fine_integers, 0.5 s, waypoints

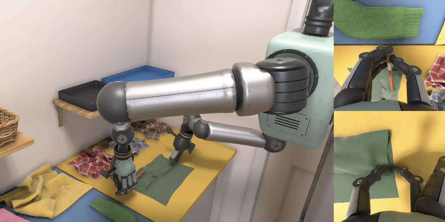R 490 -119 819, 26 0 -97, 0 -100 0, 16, tips 0 -18 145, 23 103 129, 0 16 146, -23 103 129. L 523 211 848, 1 -1 -100, 100 -7 1, 2, tips 0 8 144, 23 -1 144, 0 -11 147, -23 -9 146. Base. Camera -24 854 1549, 47 -79 -41, -84 -54 8
48972,-11901,81854,-31134,77,-4073,1597,0,-1762,14481,2303,10258,12919,0,1605,14645,-2303,10254,12899,52311,21137,84837,22896,21371,31,190,0,819,14427,2303,-61,14389,0,-1142,14748,-2303,-939,14625,0,0,0

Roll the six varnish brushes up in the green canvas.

48915,-11906,81566,-31178,74,-4040,1872,0,-2043,14589,2303,10308,12919,0,1609,14653,-2303,10260,12892,52309,21755,84850,22887,21388,42,0,0,-303,13869,2303,68,14329,0,-49,14352,-2303,-322,14370,11,10,1
